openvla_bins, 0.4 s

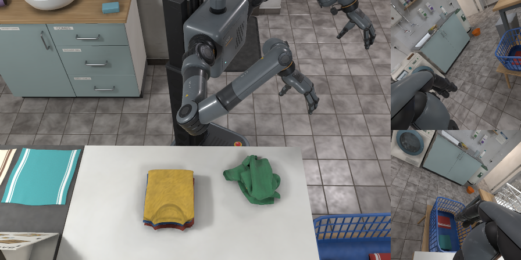R 361 -110 1326, 3 61 80, 86 38 -33, 96, tips 17 -13 122, 29 106 124, 6 107 125, -18 107 121. L 651 -369 1540, 3 61 80, -86 -38 33, 96, tips 17 13 122, 29 -106 123, 6 -107 125, -18 -107 121. Base. Camera 1284, -3 -60 -80

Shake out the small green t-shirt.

128 128 128 128 128 128 255 128 128 128 128 128 128 128 128 128 128 128 128 128 128 128 128 128 128 255 128 128 128 128 128 128 128 128 128 128 128 128 187 128 128
